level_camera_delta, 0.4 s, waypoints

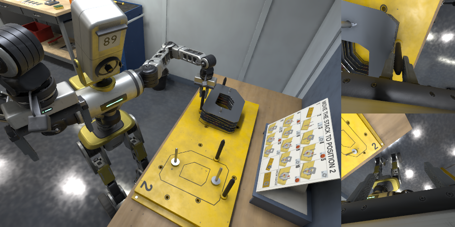R -224 348 261, 0 100 0, -74 0 -68, 110. L 214 679 840, 4 100 -2, -89 5 44, 18. Base. Camera 814, 3 70 71, 100 -4 0

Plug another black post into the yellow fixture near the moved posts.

R500500500 L494496503498500495482 B500500500
